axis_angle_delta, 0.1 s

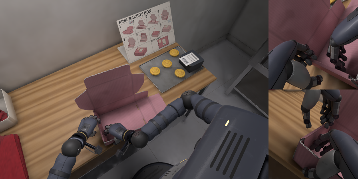R 423 120 835, 15 32 -94, 95 21 23, 47, tips 16 15 124, 21 75 125, 4 79 125, -13 73 122, -28 75 109. L 495 158 883, 19 -17 -97, -65 71 -26, 35, tips 15 -22 125, 22 -75 126, 4 -68 123, -13 -72 122, -28 -74 109. Base. Camera 132 154 1728, 45 -29 -84, -54 -84 0

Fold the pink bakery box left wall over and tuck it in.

right position: 0.2 0.1 0.0; rotation: -0.54 -0.51 0.67 0.1; gripper: 4.7; thumb: -0.1 0.2 0.0; index: 0.0 0.2 0.0; middle: 0.0 0.0 0.0; ring: 0.0 0.0 0.0; little: 0.0 0.0 0.0
left position: 0.2 0.3 -0.5; rotation: 0.33 0.16 -0.93 9.7; gripper: 3.3; thumb: 0.0 0.0 0.0; index: -0.1 0.9 -0.1; middle: 0.1 -0.5 0.3; ring: 0.0 0.0 0.0; little: 0.0 0.0 0.0
base: 0.0 0.0 0.0
